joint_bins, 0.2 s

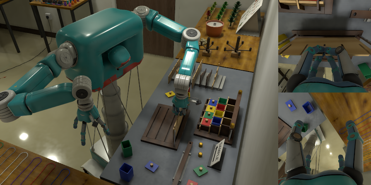R joints 31 83 -18 128 -86 102 26, 327 -385 289, -1 -1 -100, -91 -41 1, 126, tips 0 -73 123, 72 0 123, 0 72 123, -72 0 123. L joints 78 24 -84 78 -96 80 44, 459 67 121, -5 6 -100, 90 -44 -7, 4, tips 0 8 121, 9 0 122, 0 -9 122, -8 0 122. Torso joints 490. Base. Camera 976 -772 1045, -54 57 -62, 75 66 -5

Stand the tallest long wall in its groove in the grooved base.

128 128 128 128 128 128 128 255 128 128 128 128 128 128 128 128 128 128 128 128 128 127 127 125 129 129 126 0 128 129 129 128 128 127 128 128 128 128 128 128 128 128 128 128
